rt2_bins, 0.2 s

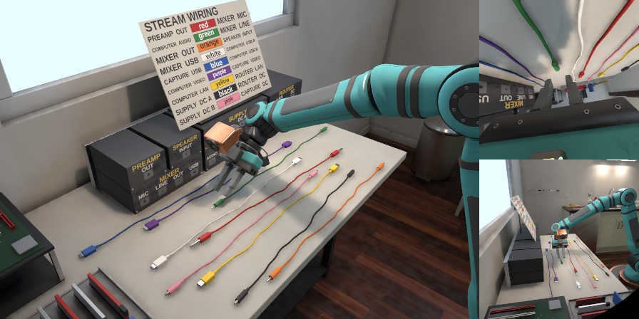R 772 95 46, -1 77 -64, -100 -1 0, 26. Camera 201 656 677, 56 -62 -56, -74 -67 0

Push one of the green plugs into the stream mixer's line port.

0 128 129 118 128 128 128 196
